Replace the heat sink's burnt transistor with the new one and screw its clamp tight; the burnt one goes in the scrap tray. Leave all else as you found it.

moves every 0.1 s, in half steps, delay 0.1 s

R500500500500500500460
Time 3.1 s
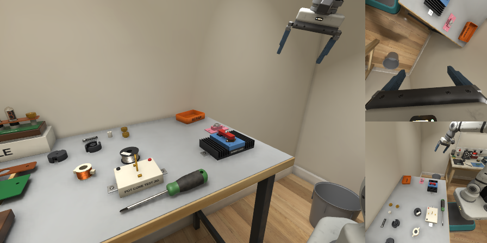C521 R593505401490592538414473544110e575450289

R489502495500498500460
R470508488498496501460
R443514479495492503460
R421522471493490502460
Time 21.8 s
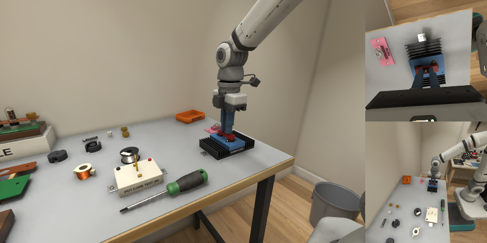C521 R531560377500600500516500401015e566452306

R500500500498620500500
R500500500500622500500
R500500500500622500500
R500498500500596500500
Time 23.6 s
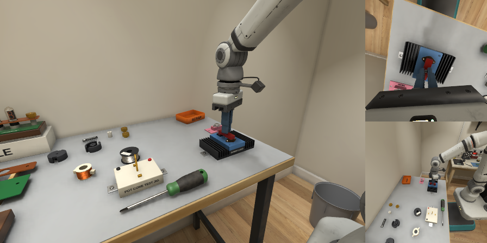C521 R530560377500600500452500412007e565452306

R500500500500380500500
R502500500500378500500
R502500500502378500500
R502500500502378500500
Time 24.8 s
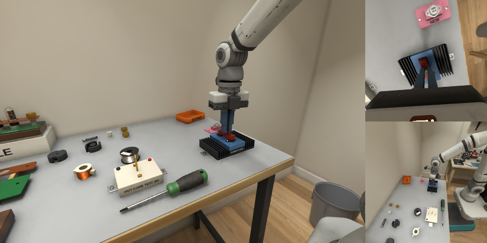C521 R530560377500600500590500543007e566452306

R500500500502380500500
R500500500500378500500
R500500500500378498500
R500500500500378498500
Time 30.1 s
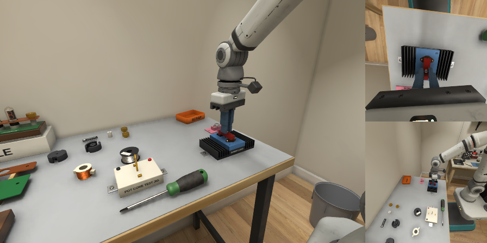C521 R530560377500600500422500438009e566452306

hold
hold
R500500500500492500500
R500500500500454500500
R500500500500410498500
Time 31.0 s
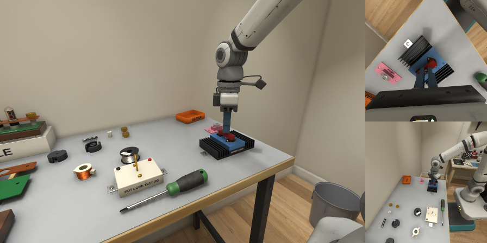C521 R530560377500600500502500400008e566452306

R502500500500378500500
R502500500500378500500
R502500500502380499500
R502500500502380499500
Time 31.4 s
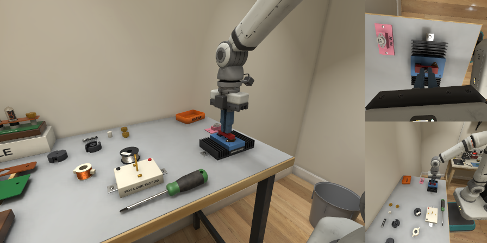C521 R530560377500600500576500435008e566452306

R501500502502378500500
R501500502500378500500
R501500502500378498500
R500500502502378499500
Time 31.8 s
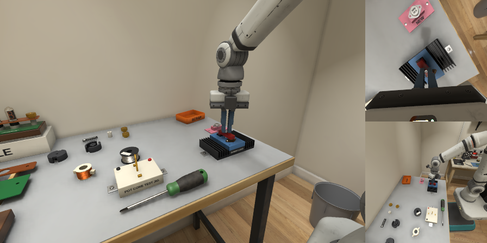C521 R530560377500600500599500512008e566452306

R500500502502378499500
R500500502502380500500
R500500502500380500500
R500500502500378500500
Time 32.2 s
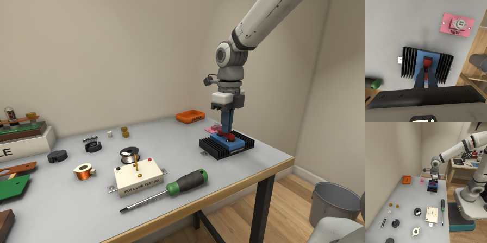C521 R531560377500600500558500582008e566452306

R500500502502378500500
R500500500502378500500
R500500500502380500500
R500500500502380499500
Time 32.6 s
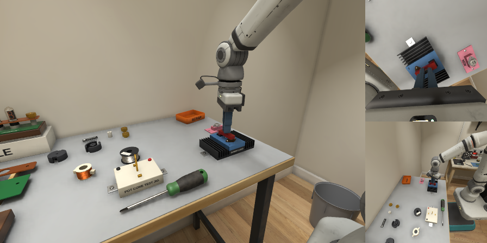C521 R531560377500600500488500599008e566452306

R500500500502378500500
R500500500500378500500
R500500500500378500500
R500500500500378498500
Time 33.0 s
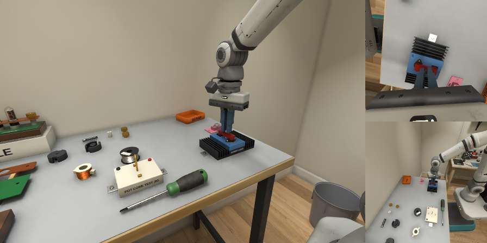C521 R531560377500600500418500558008e566452306

R500500500502378500500
R500500500500388500510
R500500500500426500507
R500500500500468500500
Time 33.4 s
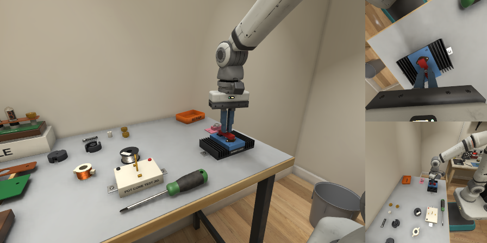C521 R530560377500600500402500479010e566452306

hold
R500500500500508500500
R500500500500548500500
R500500500500590500500
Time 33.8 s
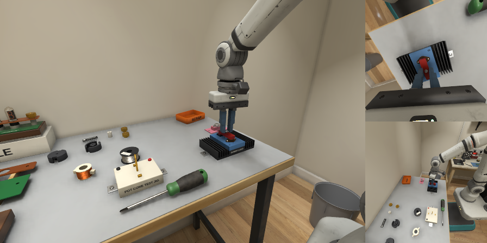C521 R530560377500600500401500487015e566452306

R500500500500616500500
R500500500500620500500
R500500500500620500500
R500500500500622500500
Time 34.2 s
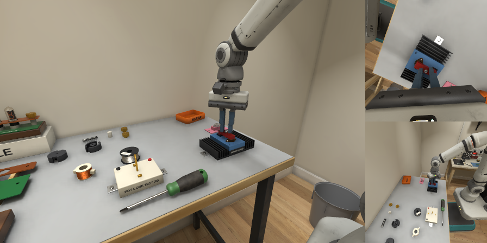C521 R530560377500600500422500562015e566452306

R500498500498622500500
R500498500498622501500
R502500500500620502500
R502500500500622500500
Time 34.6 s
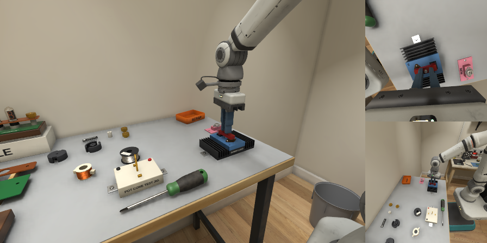C521 R531560377500600500494500600015e566452306

R500500500500622500500
R498500500500622500500
R500500498500620500500
R500500500498620500500
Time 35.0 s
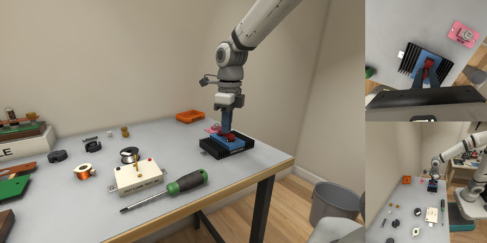C521 R531560377500600500570500571015e566452306

R500500500498622501500
R500500500500622502500
R500500500500622500500
R500500500500620500500
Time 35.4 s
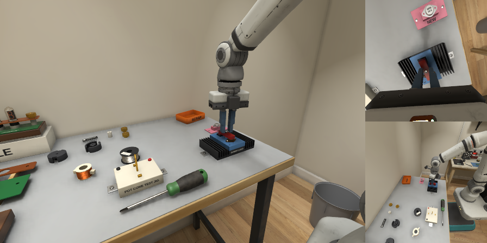C521 R531560377500600500600500495015e566452306

R500500500500620500500
R500498498500622500500
R500498500500622500500
R500500502500622502500
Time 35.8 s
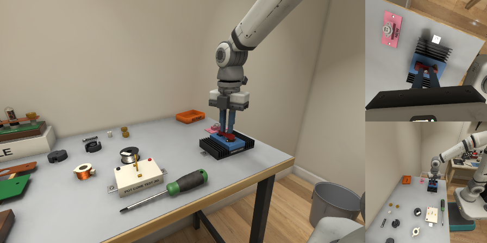C521 R531560377500600500571500430015e566452306

R500500500500620502500
R500500498500622502500
R500500500500622500500
R500500500500622500500
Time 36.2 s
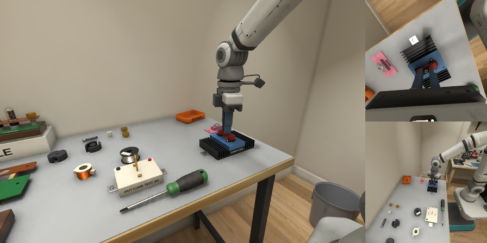C521 R531560377500600500485500401015e566452306

R500500500498620500500
R500500500498612500500
R500500500500574500500
R500500500502532500500
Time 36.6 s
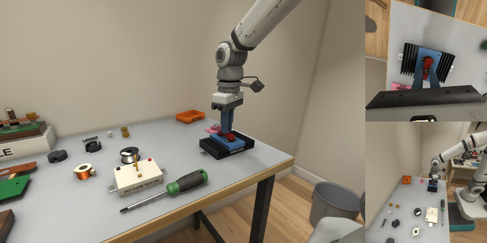C521 R530560377500600500424500435015e565452306

hold
R500500500500500500500
hold
R500498500500500500485
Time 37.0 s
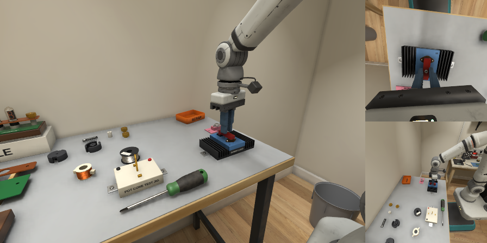C521 R530560377500600500422500438015e566452306

hold
hold
hold
R500500500500474500500
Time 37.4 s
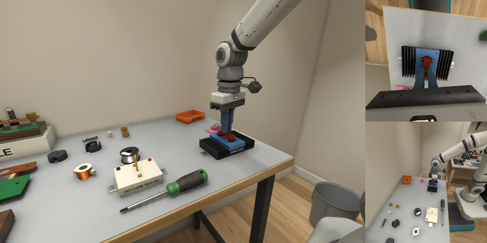C521 R530560377500600500422500438007e566452306

R500500500500430500500
R502500500500394500500
R502500500500382500500
R502500500500380500500
